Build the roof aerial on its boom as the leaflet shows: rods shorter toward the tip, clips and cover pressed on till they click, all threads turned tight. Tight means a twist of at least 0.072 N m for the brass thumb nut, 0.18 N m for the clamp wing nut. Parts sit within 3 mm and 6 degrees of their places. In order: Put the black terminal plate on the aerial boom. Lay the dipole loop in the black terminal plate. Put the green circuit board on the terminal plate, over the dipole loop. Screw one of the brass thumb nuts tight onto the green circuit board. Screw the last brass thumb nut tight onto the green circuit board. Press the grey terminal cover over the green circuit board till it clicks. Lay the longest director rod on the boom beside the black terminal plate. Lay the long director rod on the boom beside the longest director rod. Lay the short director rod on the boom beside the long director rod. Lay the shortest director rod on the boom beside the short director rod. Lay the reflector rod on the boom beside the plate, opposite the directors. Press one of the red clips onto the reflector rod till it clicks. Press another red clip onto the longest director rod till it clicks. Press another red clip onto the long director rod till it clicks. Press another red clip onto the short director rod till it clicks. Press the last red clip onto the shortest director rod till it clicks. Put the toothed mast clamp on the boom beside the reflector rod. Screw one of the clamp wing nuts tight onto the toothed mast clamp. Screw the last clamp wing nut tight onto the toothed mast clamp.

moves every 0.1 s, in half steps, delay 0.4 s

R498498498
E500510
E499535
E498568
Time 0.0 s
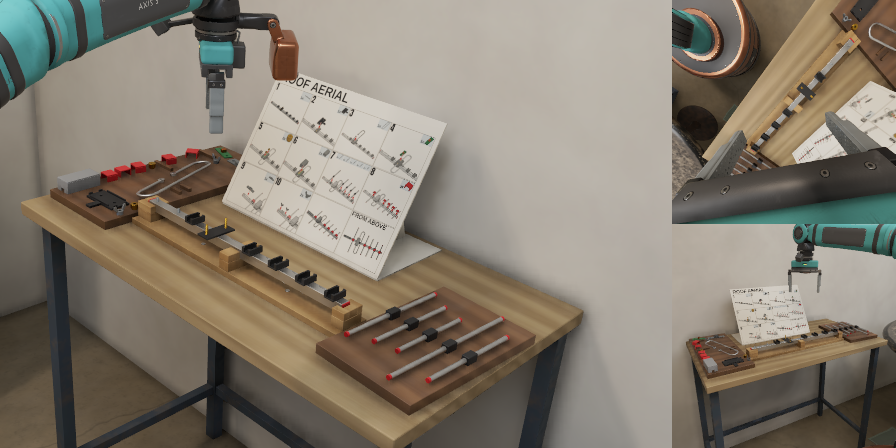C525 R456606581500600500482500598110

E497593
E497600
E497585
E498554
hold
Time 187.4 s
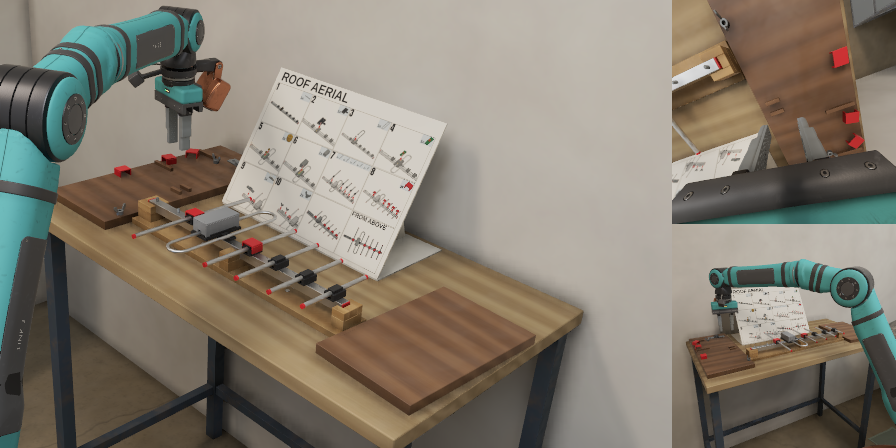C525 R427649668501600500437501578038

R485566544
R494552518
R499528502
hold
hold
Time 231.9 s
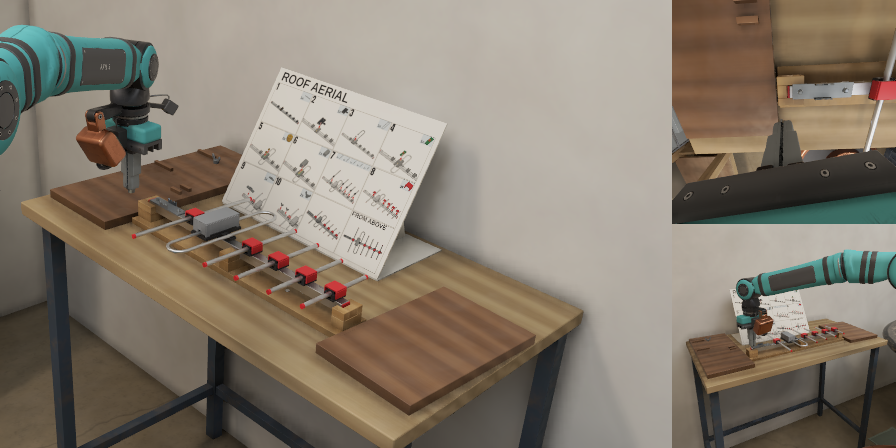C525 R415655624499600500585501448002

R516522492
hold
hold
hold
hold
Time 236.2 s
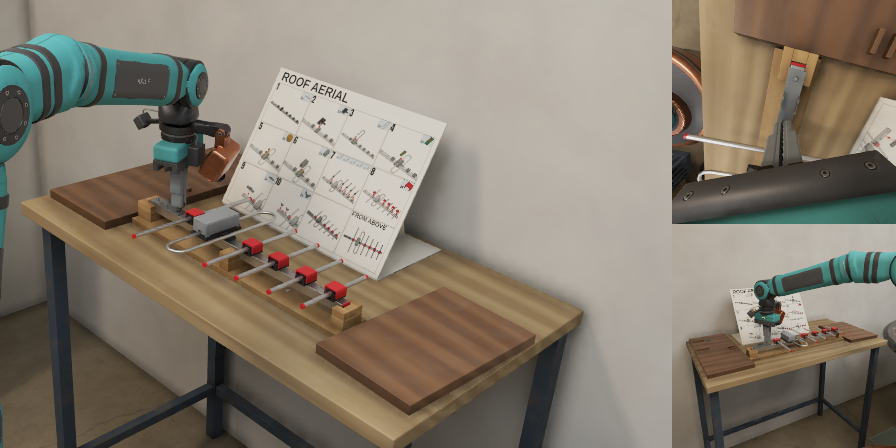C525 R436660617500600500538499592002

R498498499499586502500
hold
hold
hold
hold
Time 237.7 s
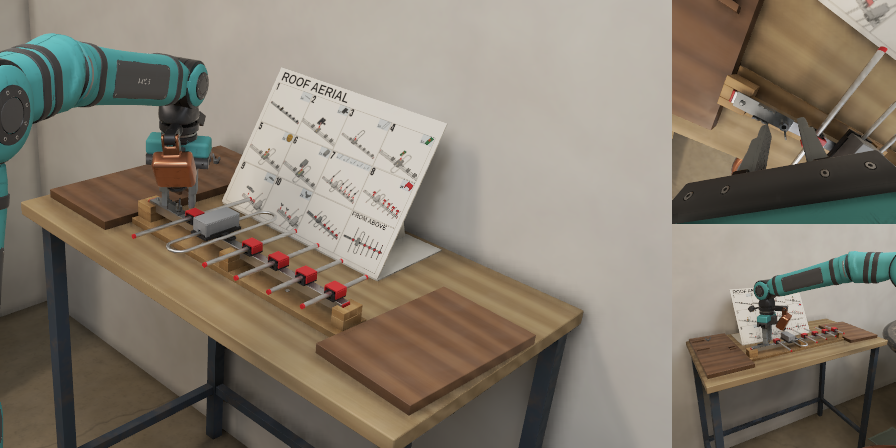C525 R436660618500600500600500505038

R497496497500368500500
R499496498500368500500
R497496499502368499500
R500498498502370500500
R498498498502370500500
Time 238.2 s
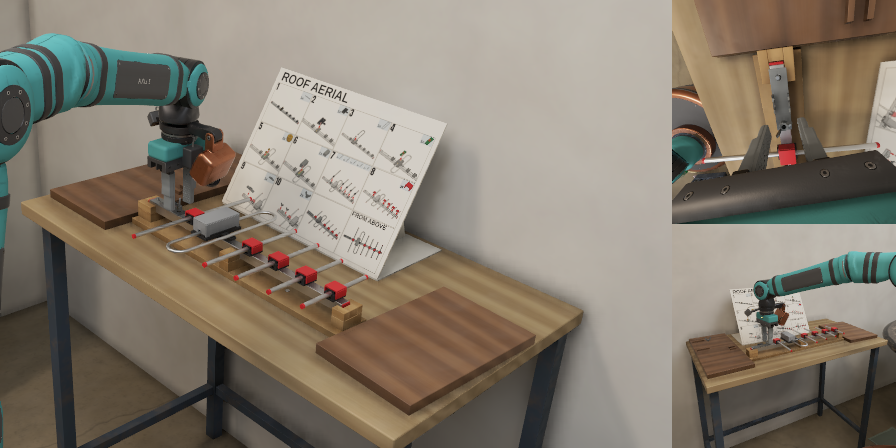C525 R436661617500600500550500586038

R498498498500368500500
R499496497500368500500
R500496497500368500500
R500496497501370501500
R499498498500368500500
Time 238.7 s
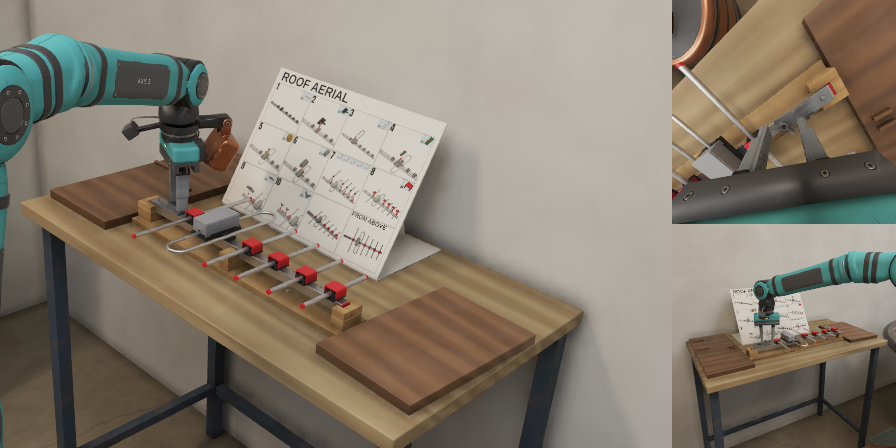C525 R436661618500600500451500587038

R497498499500368500500
R498498498500368500500
R498496498500370500500
R499496497500370500500
R499496497500368500500
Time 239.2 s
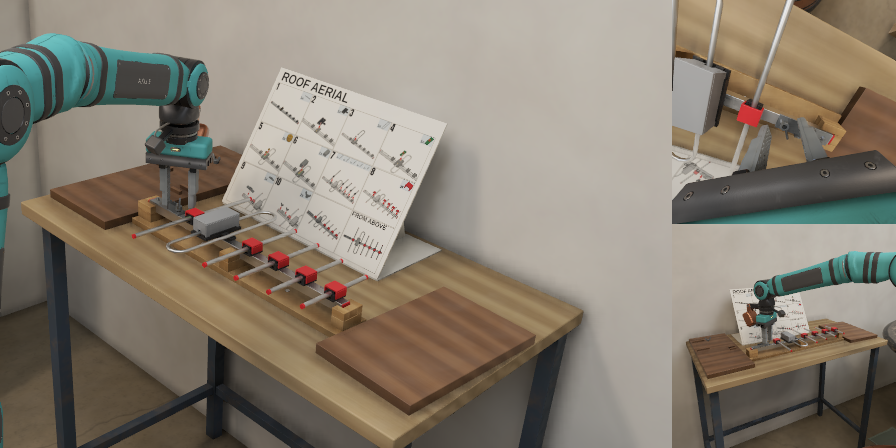C525 R437660618500600500400500501038

R500498497499368502500
R499498498498368501500
R499498498500368500500
R498496498500368500500
R498496498500368500500
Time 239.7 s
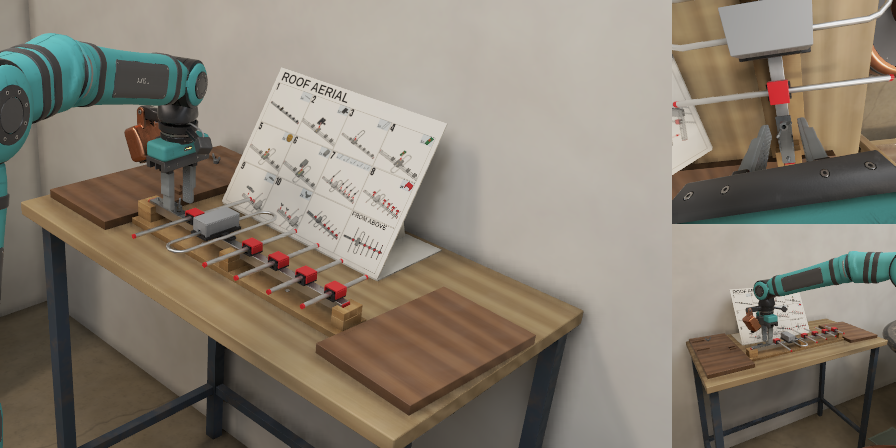C525 R436660617501600500449500414038

R498498498500370500500
R499498497500370500500
R500498497500394500500
R499496499500438500500
R497498499500476500500
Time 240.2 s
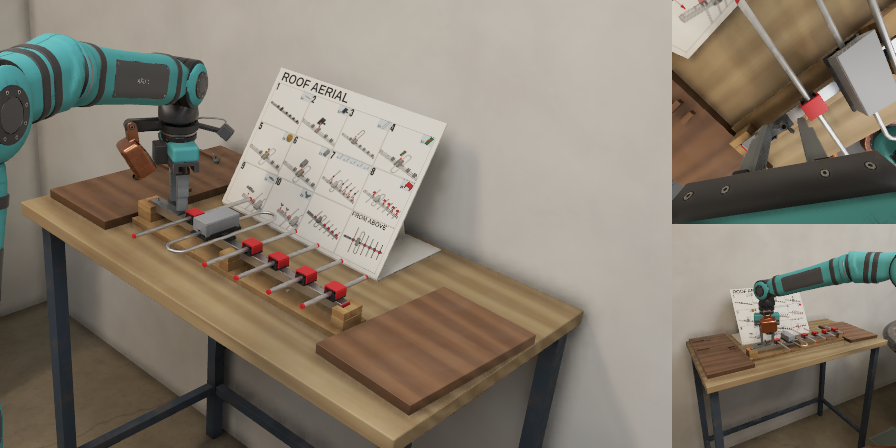C525 R436660617500600500549500413038

hold
R498498496500500500462
hold
R499496498
hold
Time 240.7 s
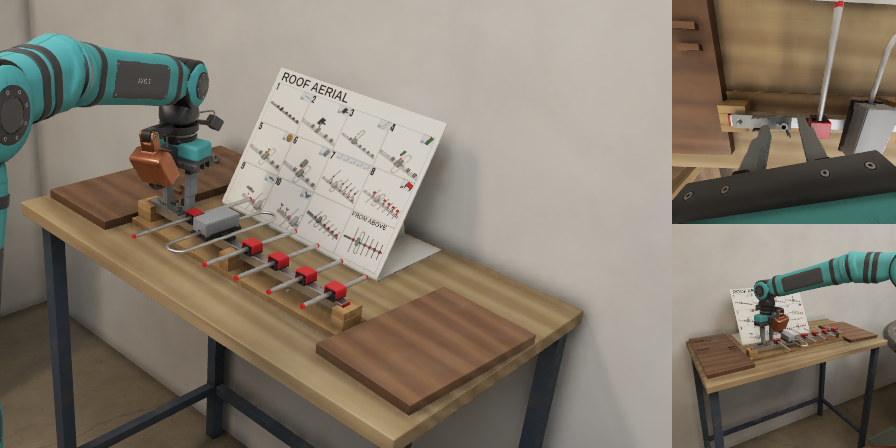C525 R436660618500600500589500455038

hold
hold
hold
hold
R499496498500546500500
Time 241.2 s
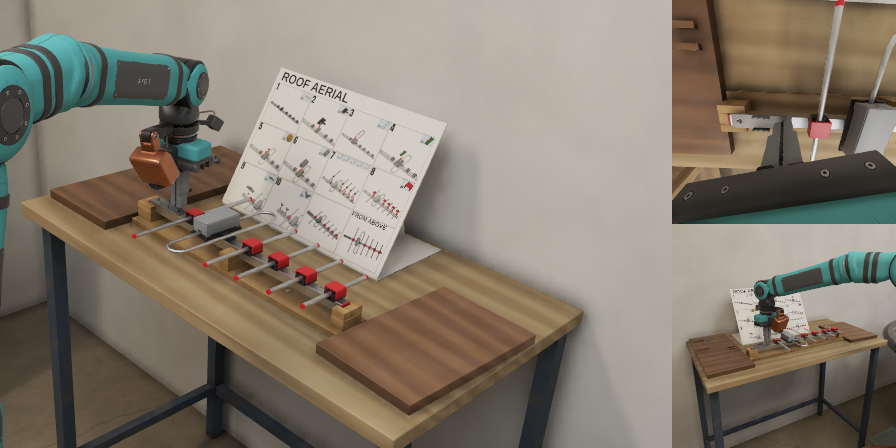C525 R436661617500600500589500454002

R499496498500592500500
R499496498500624500500
R499496499500630500500
R498496499500632500500
R499496497500632500500
R498496498500632498500
R498496498500632498500
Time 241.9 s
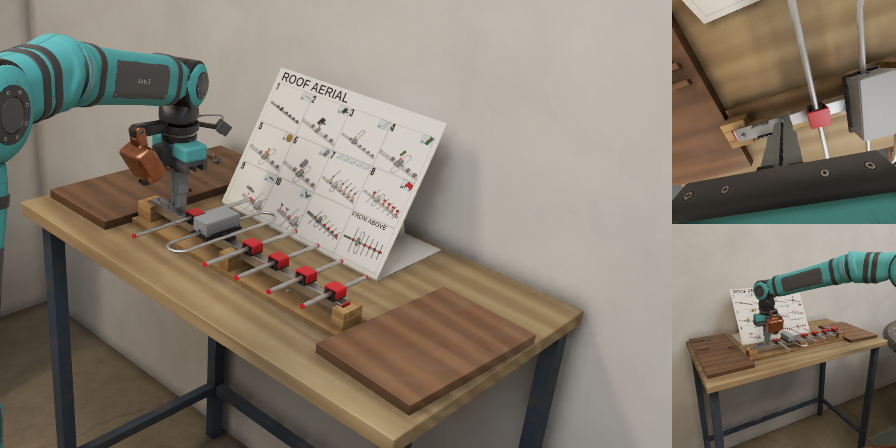C525 R436661618500600500560500420002

R497496496502632500500
R498496496502632499500
R498496497500632500500
R499496499500632500500
R498496499500632500500
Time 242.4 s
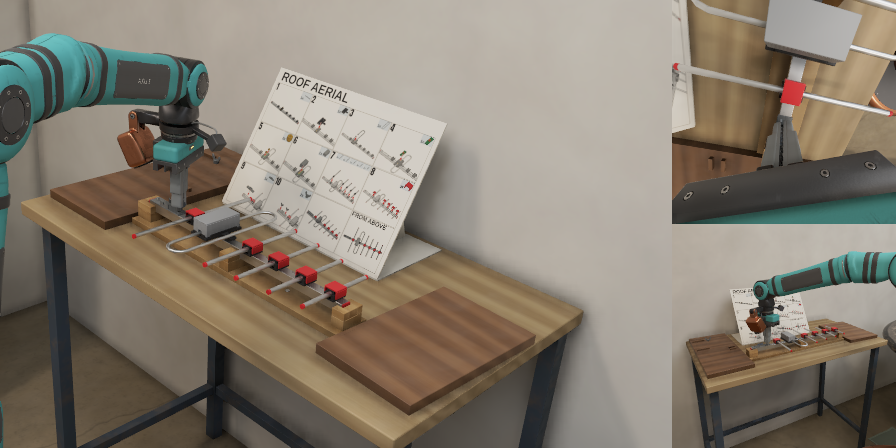C525 R436661618500600499461499408002

R499496497501632498500
R498496498500630498500
R498496498500630500500
R499496498500632500500
R499496498500632500500
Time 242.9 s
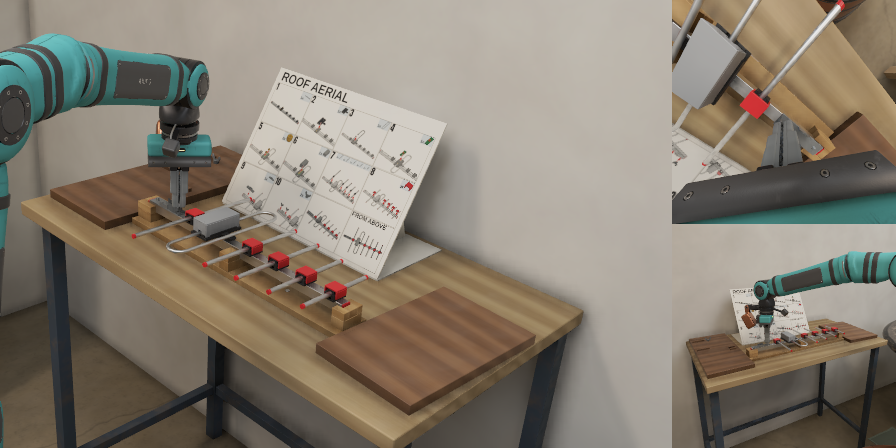C525 R436661618499600500401499488002

R499496498500632500500
R497496498500632500500
R497496496500632500500
R499496498500632500500
R498496498500632500500
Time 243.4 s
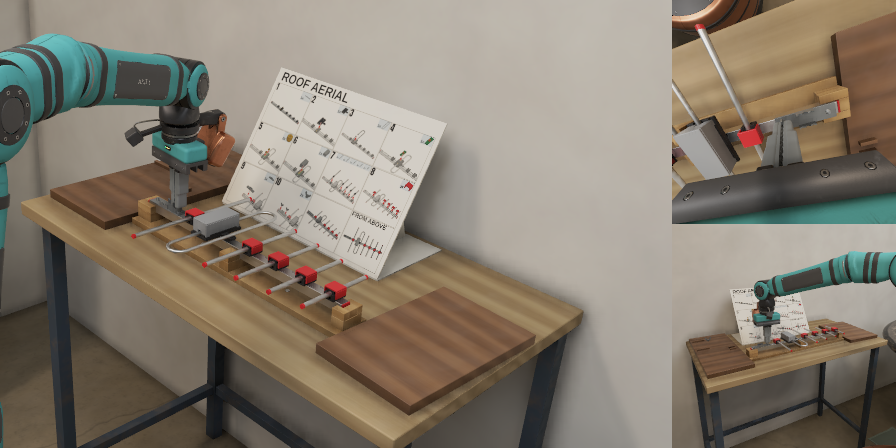C525 R436661618500600500440500580002

R498496498498632500500
R499496498498632501500
R499496498500632500500
R499496499500632500500
R499496497500624500500
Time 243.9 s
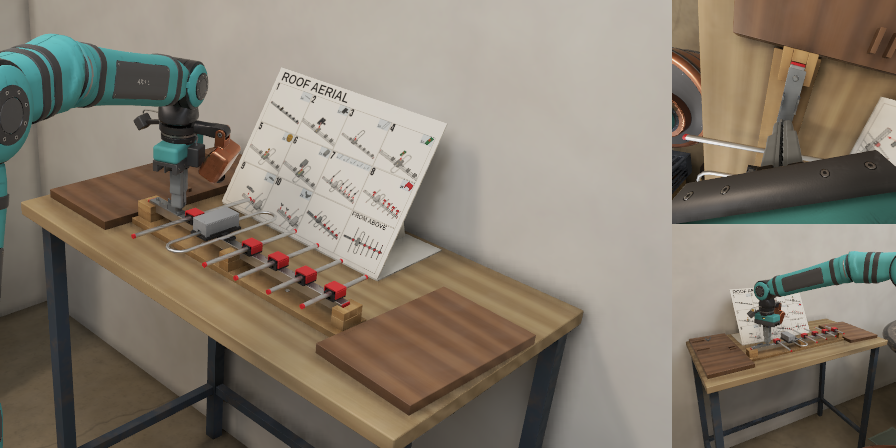C525 R436661617500600501539499592002

R499496497500584500500
R498496498500540500500
hold
R498496498500502500500
hold
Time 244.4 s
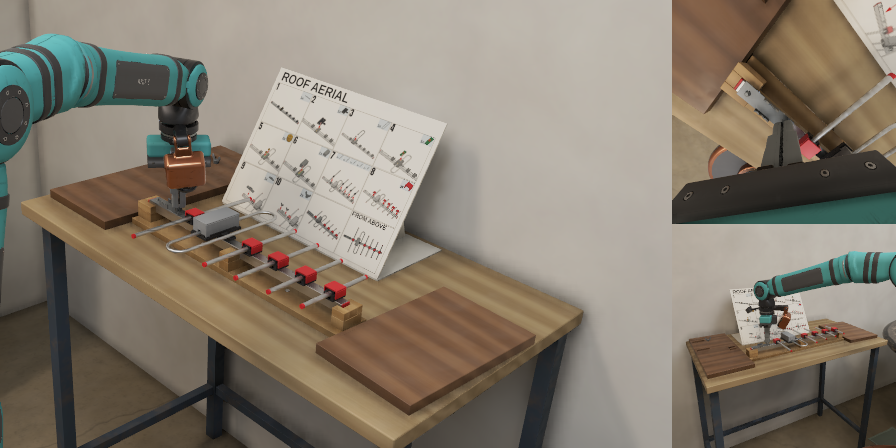C525 R436661617500600500599500514002

R498496498500500500536
hold
hold
hold
R500498498500492500500
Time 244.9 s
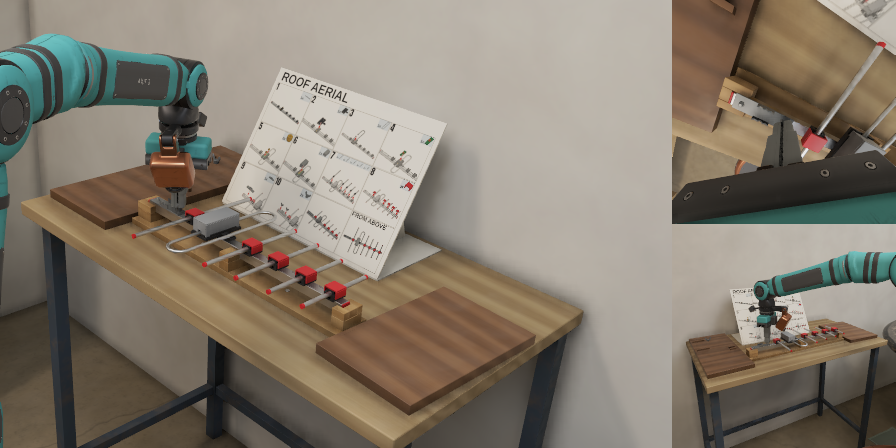C525 R436661617500600500600500496002

R500498498500454500500
R500498498500410500500
R498496498500380500500
R498496498500370500500
R498496499500368500500
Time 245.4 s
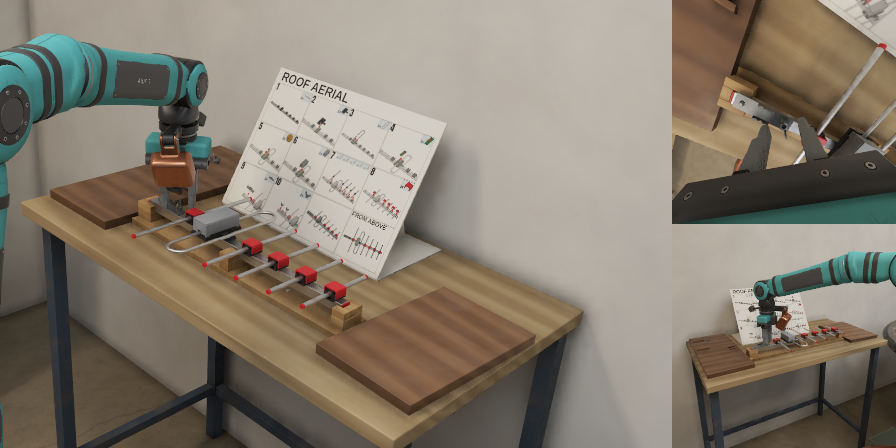C525 R436661617500600500600500499038

R498498499502368501500
R499498499503368500500
R498498497502368499500
R499496496502368499500
R498496498500370500500
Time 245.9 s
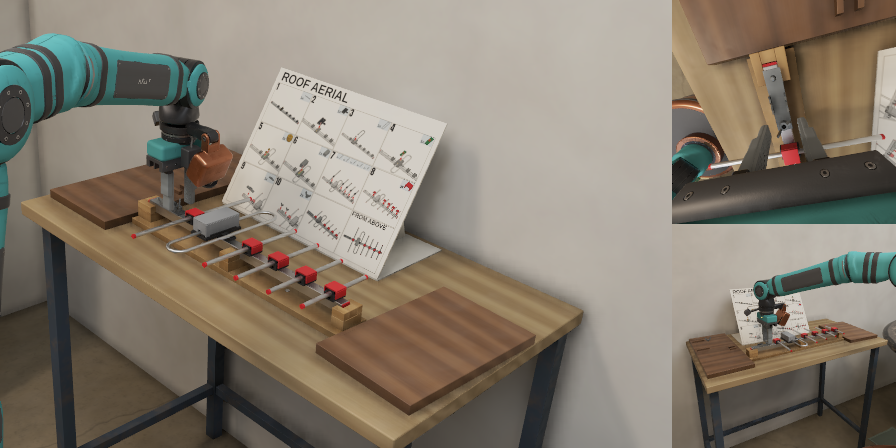C525 R436661618500600499559501581038

R498496498500370500500
R499498497500368500500
R499498497500368500500
R499498499501368501500
R499496498503370500500
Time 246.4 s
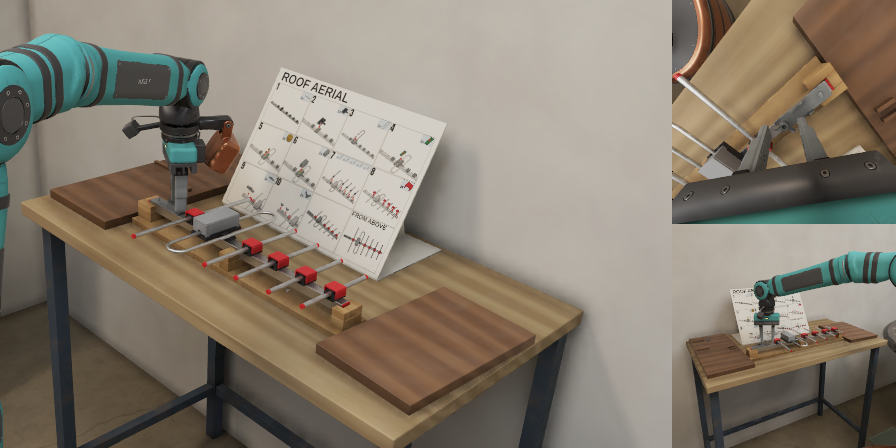C525 R436661617500600500460500592038

R499496498502368499500
R499496496500368500500
R498498498500368500500
R498498498500370500500
R499498497500370500500
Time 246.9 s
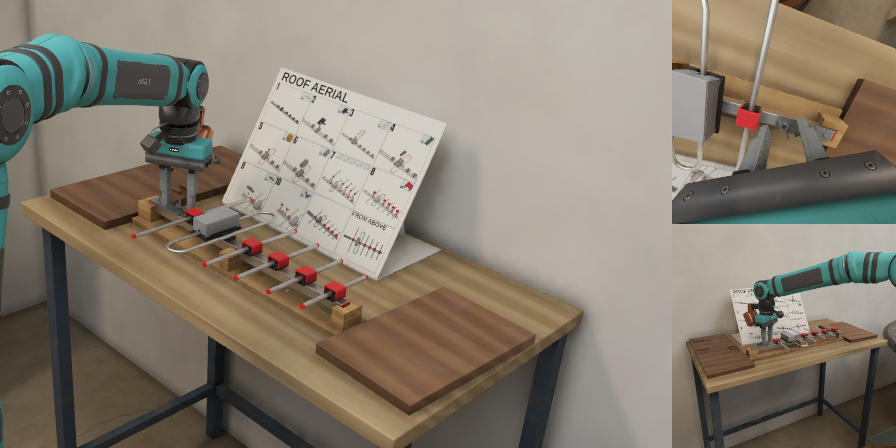C525 R436661618500600500401500512038

R498498499500368500500
R499498499500368500500
R499496498500368500500
R499496496500368500500
R498496498498368500500
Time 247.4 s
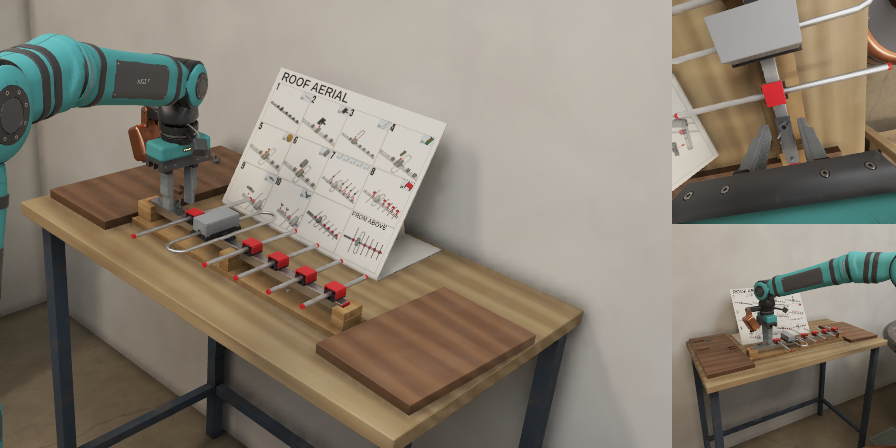C525 R436661617500600500440500420038

R498498498498370500500
R498498499500370500500
R498498499500376500500
R498496499500414500500
R499496498500458500500
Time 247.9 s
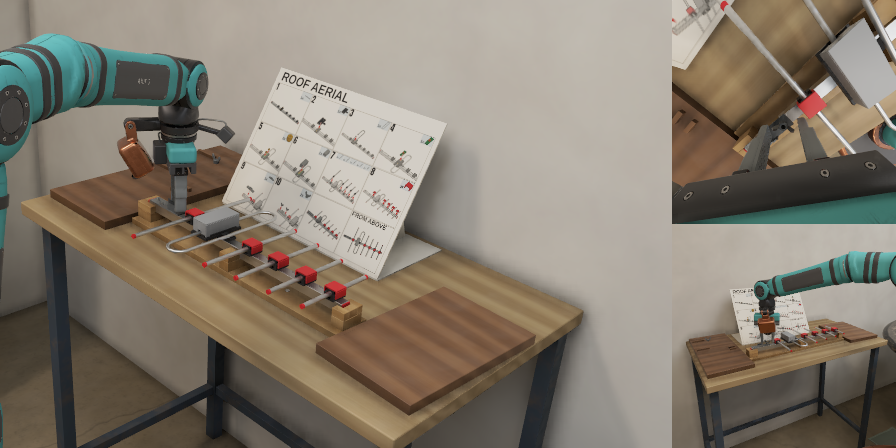C525 R436661617500600500540500408038

hold
R498498496500500500462
hold
R499498498
hold
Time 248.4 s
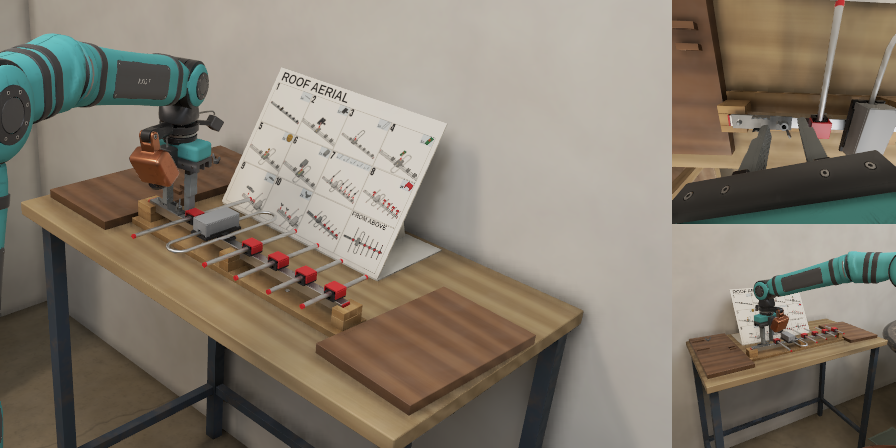C525 R436661618500600500589500455038

hold
hold
R499496498502546499500
R499496498502592499500
R499496498502624499500
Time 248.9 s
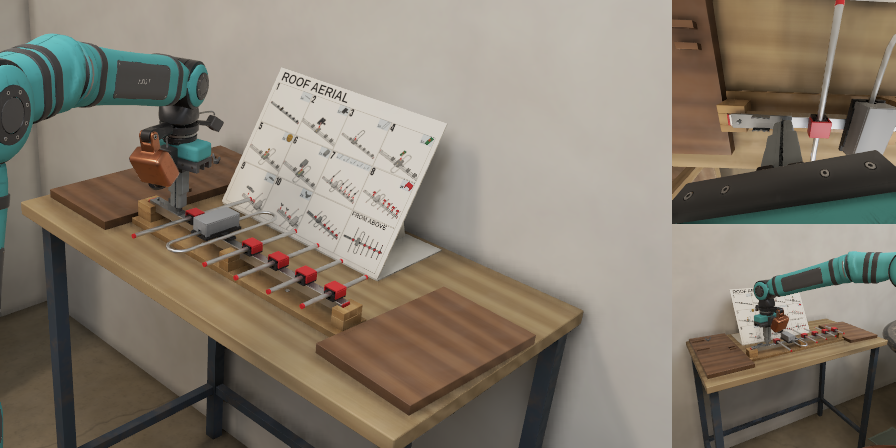C525 R436661617500600500589500454002

R499496499500632500500
R500496497500632500500
R499496497500632500500
R500496498500632498500
R500496498500632500500
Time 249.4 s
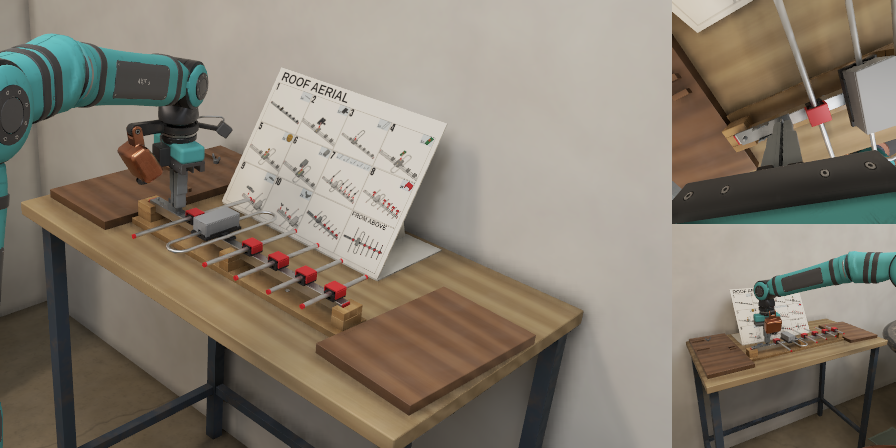C525 R436661617500600500552500414002

R500496498500632500500
R498496496499632498500
R498496497499632498500
R498496496500632497500
R499496497501632498500
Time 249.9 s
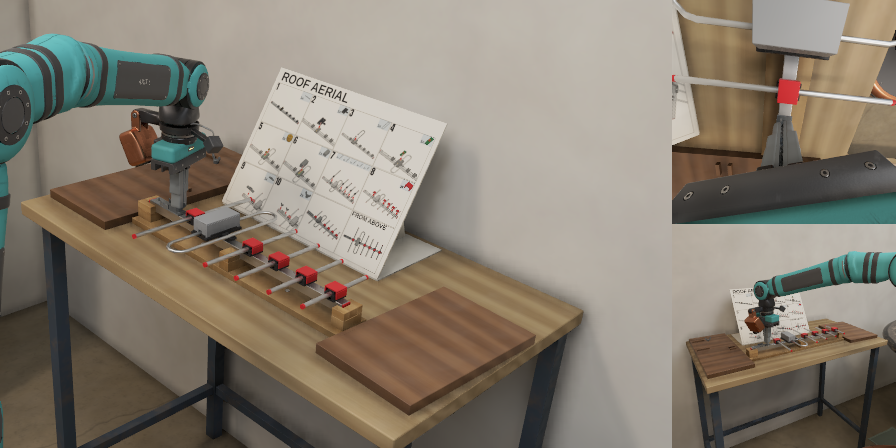C525 R436661618499600500451499413002

R499496497501632498500
R498496498500630500500
R498496498500630500500
R497496497500632500500
R496496497500632500500
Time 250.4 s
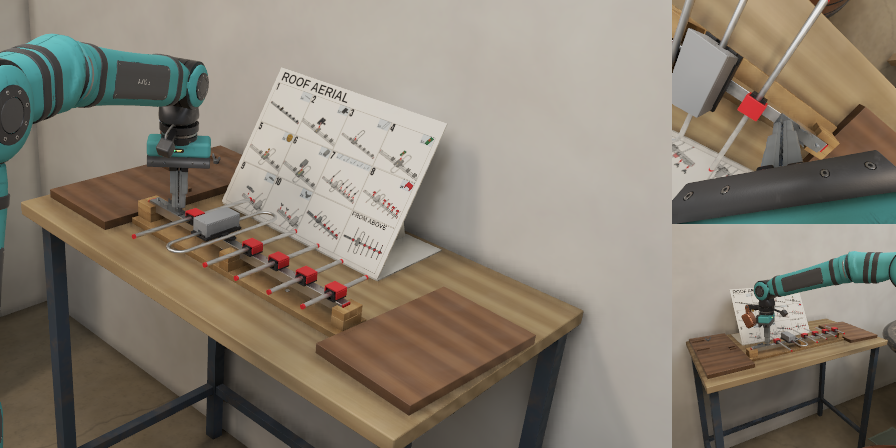C525 R436661618500600500400500499002

R497496497500632500500
R497496498499632502500
R496496498499632502500
R499496498500632502500
R498496498500632500500
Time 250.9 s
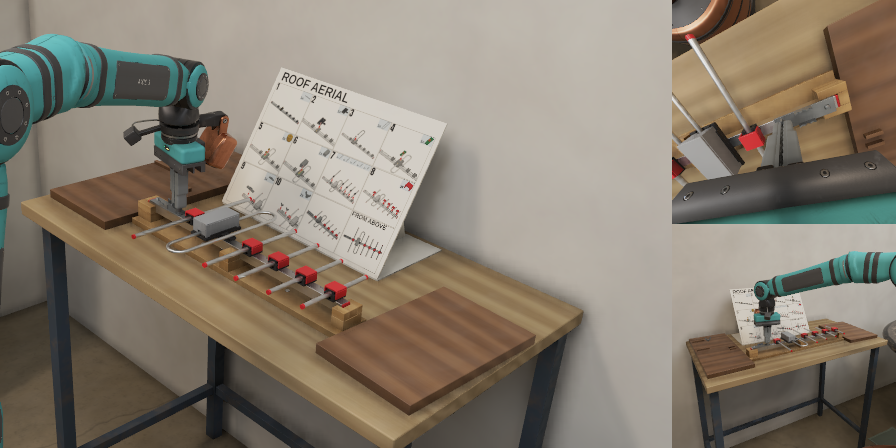C525 R437661617500600501448500586002

R498496498500632500500
R497496499500632500500
R499496498500632500500
R499496499500632500500
R499496497500624500500
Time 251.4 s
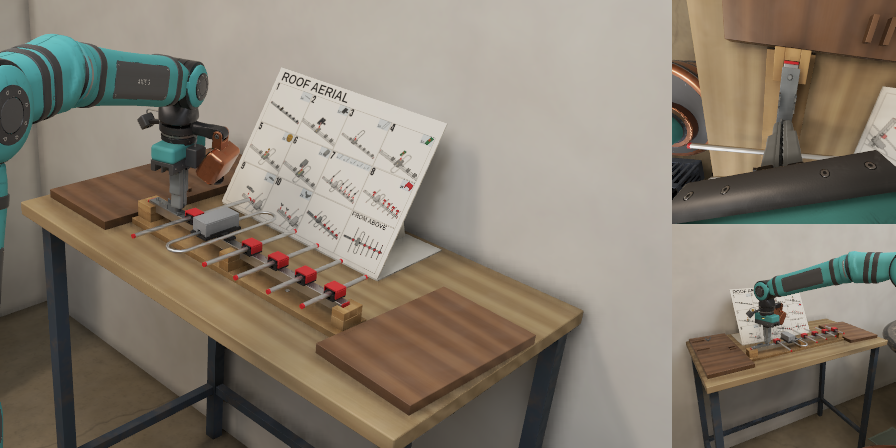C525 R436661617500600500548500588002

R499496497500584500500
R498496498500540500500
hold
hold
hold
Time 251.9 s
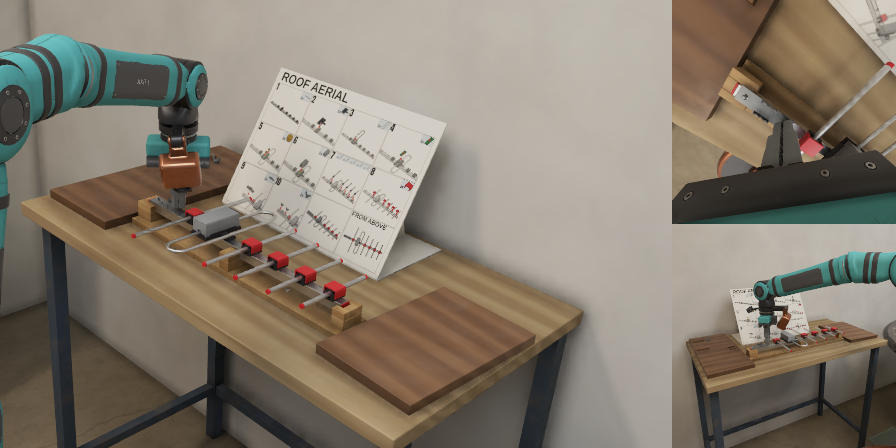C525 R436661617500600500600500506002

R500496498500500500536
hold
hold
hold
hold
hold
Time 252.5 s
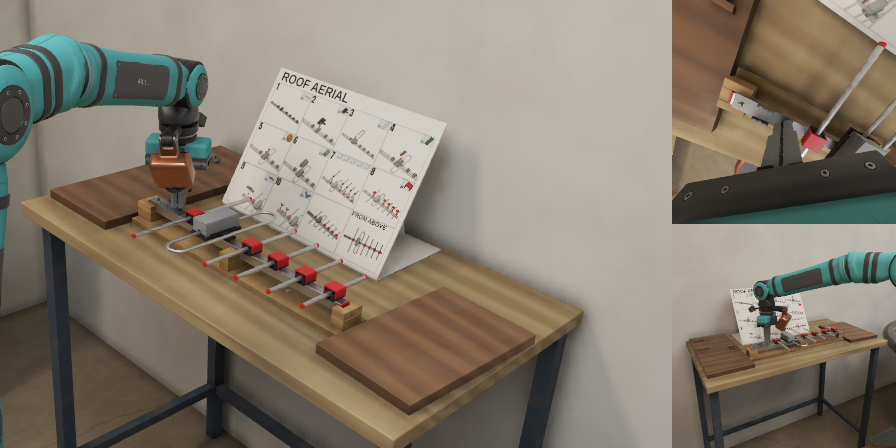C525 R436661617500600500600500496008

R498498498500476500500
R498498498500432500500
R498496498502392500500
R498496498502372500500
R499496497500368500500
R499498497500368500500
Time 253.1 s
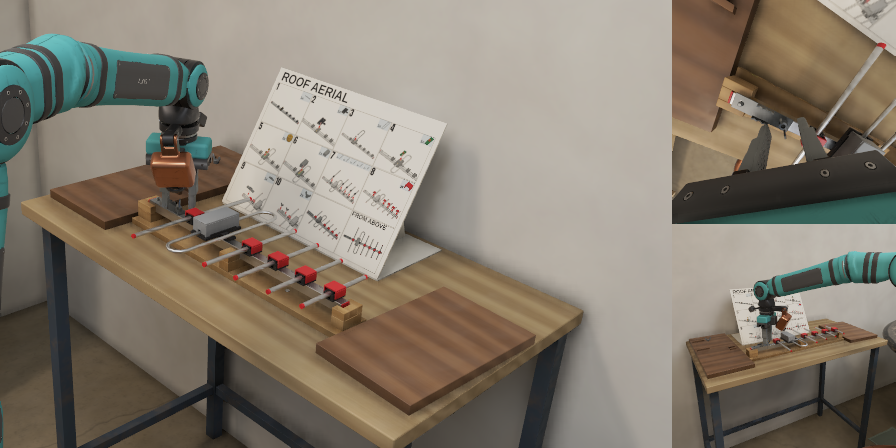C525 R436661617500600500600500500038

R499498499500368500500
R498496497502368499500
R497496499502368499500
R498496498500370500500
R498498498500370500500
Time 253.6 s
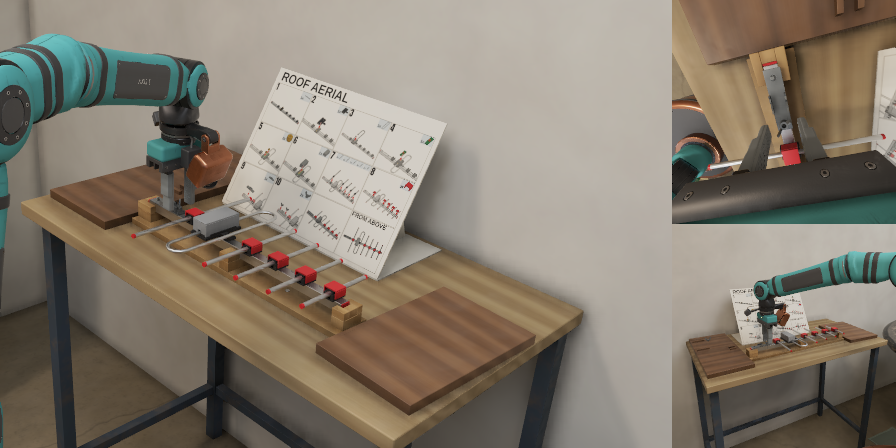C525 R436661618500600500559500581038

R498498498500368500500
R499498497502368501500
R500496497502368501500
R500498497500370500500
R499496498500368500500
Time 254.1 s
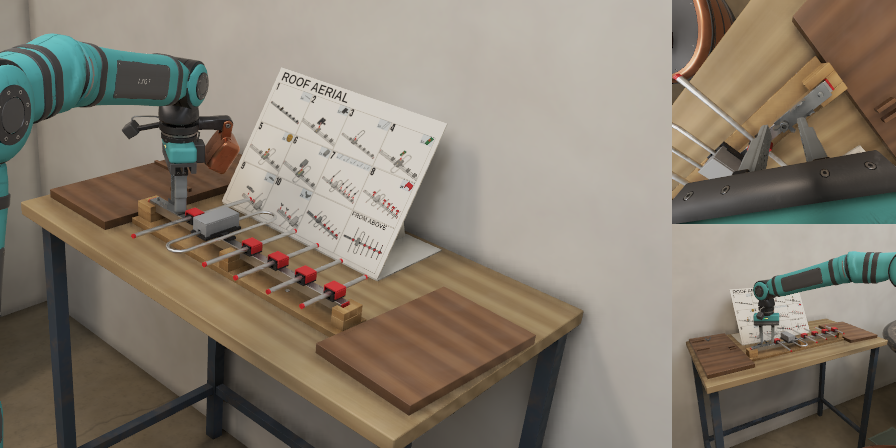C525 R436661618500600499460500592038

R497498499500368500500
R498496498500368500500
R498498498502370500500
R499496497502370501500
R499498497500368500500
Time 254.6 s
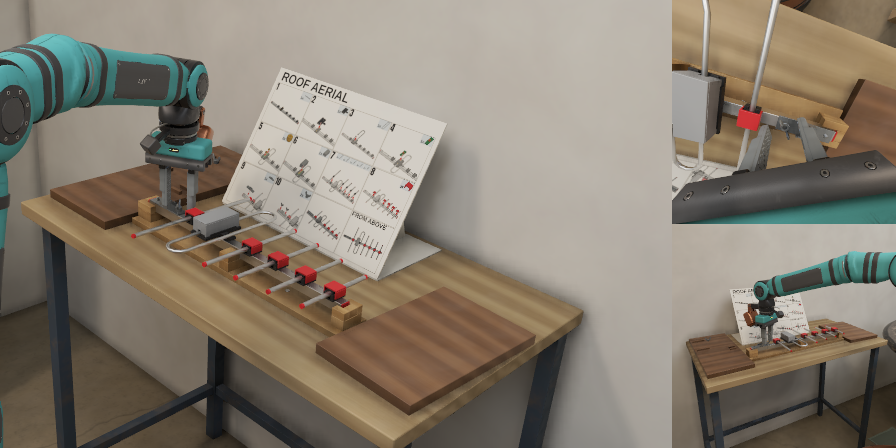C525 R436661617500600499401500511038

R500498497500368500500
R499498498498368501500
R499496498498368501500
R498496498500368500500
R498498498500368500500
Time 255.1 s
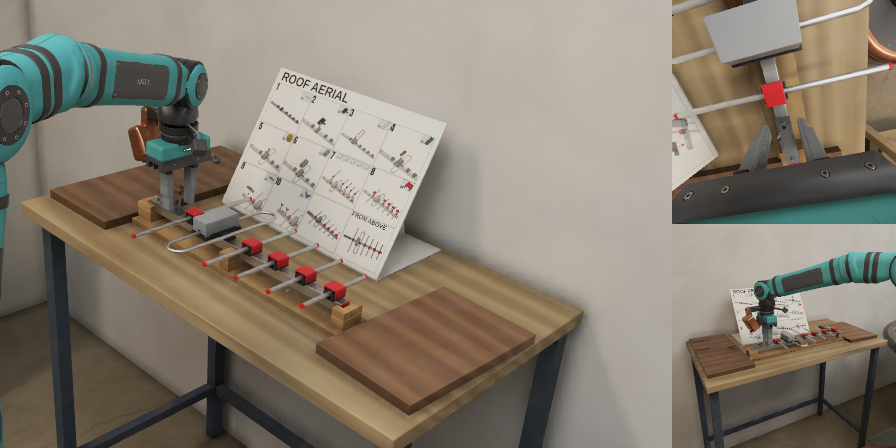C525 R436661617500600500440500420038

R498498498500370500500
R499498497500370500500
R498496499500394500500
R499496499500438500500
hold
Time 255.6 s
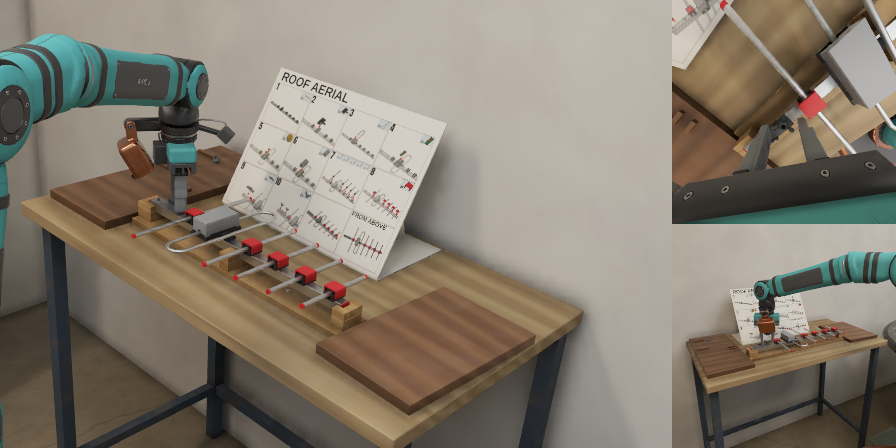C525 R436661617500600500540500408038

hold
R498496496502500499462
hold
hold
R499498498
